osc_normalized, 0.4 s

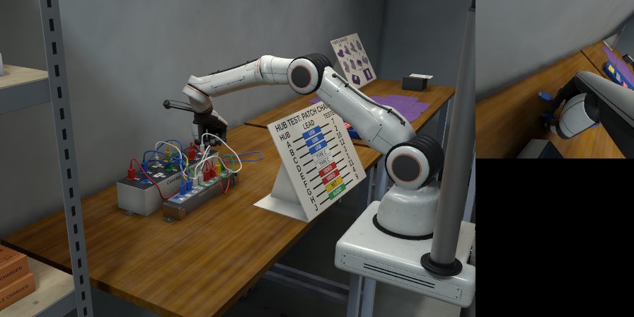R 819 -159 900, -4 8 -100, 33 -94 -9, 3, tips 21 40 177, 29 68 174, 9 62 105, -14 57 94, -30 55 85. Base. Camera -199 1270 1560, 49 -80 -36, -85 -52 1

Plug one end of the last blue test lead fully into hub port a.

[-0.010, 0.007, -0.017, 0.022, 0.004, -0.001, 0.95, 0.000, 0.000, 0.000, -0.002, 0.040, 0.014, 0.000, 0.000, 0.000, 0.000, 0.000, 0.000, 0.000, 0.000, 0.000, 0.000, 0.000, 0.000]
